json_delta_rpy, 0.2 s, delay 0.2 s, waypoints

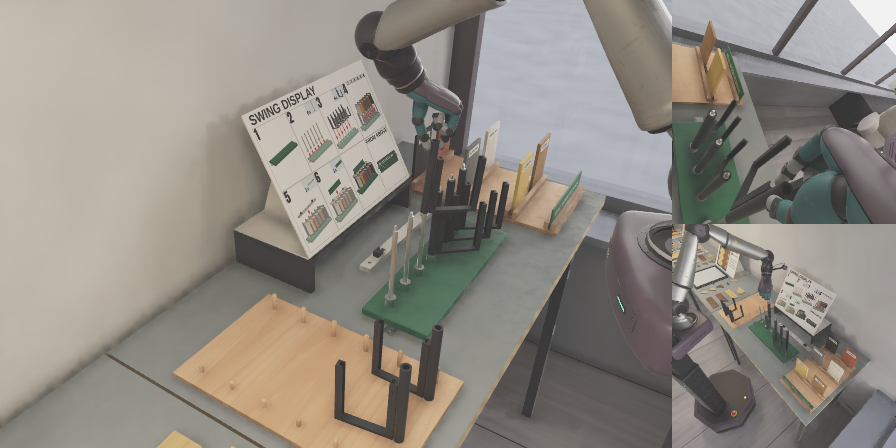R 429 -286 300, -3 -1 -100, -92 -39 3, 2, tips 16 34 124, 16 59 125, 7 45 63, -10 43 56, -22 42 51. Base. Camera 393 773 773, 17 -83 -53, -98 -21 1

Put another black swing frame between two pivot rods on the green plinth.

{"arm": {"position": {"x": 6.8, "y": 3.7, "z": -78.1}, "rotation": {"roll": -0.6, "pitch": 1.2, "yaw": -0.3}, "grip": 0.00, "thumb": {"thumb_x": 1.5, "thumb_y": 12.6, "thumb_z": -4.0}, "index": {"index_x": 1.8, "index_y": -13.8, "index_z": -5.1}, "middle": {"middle_x": -0.1, "middle_y": 0.1, "middle_z": 0.0}, "ring": {"ring_x": 0.7, "ring_y": -0.6, "ring_z": 0.8}, "little": {"little_x": 0.7, "little_y": -1.0, "little_z": 0.8}}, "base": {"forward": -0.2, "left": 0.0, "turn_left": 0.0}}
